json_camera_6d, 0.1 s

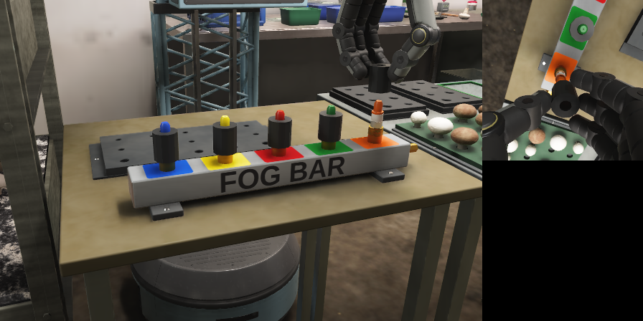R 206 -140 657, 0 92 38, -62 -30 72, 28, tips 0 -24 175, 30 17 177, 0 27 179, -30 20 177. Camera 293, 0 -92 -39
{"arm": {"position": [0.206, -0.140, 0.657], "rotation": [-0.781, 0.239, -0.577, -0.624, -0.300, 0.722], "gripper": 0.028, "thumb": [0.000, -0.024, 0.175], "index": [0.030, 0.017, 0.177], "middle": [0.000, 0.027, 0.179], "ring": [-0.030, 0.020, 0.177]}}

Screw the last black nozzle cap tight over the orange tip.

{"arm": {"position": [0.206, -0.137, 0.650], "rotation": [-0.718, 0.264, -0.644, -0.696, -0.268, 0.666], "gripper": 0.012, "thumb": [0.000, -0.019, 0.174], "index": [0.030, 0.018, 0.177], "middle": [0.000, 0.017, 0.176], "ring": [-0.030, 0.020, 0.177]}}
